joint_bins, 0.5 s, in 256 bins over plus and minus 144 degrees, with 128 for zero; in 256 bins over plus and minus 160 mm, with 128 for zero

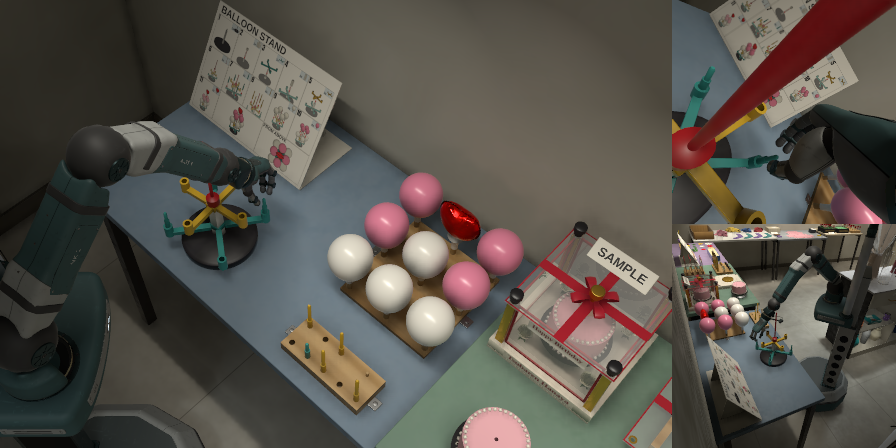R joints -53 40 103 0 -15, 420 480 145, 13 -9 -99, 43 90 -2, 23, tips 15 28 124, 21 66 125, 4 66 125. Torso joints 637. Base. Camera 574 -632 1597, 1 58 -82, 100 -1 1

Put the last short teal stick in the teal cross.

130 123 131 131 129 61 128 128 128 128 128 128 128 128 128 128 128 128 128
